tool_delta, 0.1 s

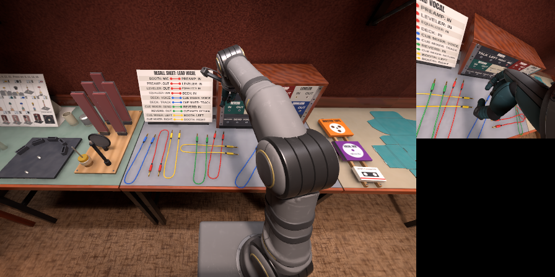R 68 390 515, -22 97 -8, 57 19 80, 13, tips 14 21 90, 14 57 92, 5 36 63. Base. Head 0 49. Camera 710, 0 75 66, 100 0 0

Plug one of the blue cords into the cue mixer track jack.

R474563601494512555499t500500500i500500500m500500500 B500500500
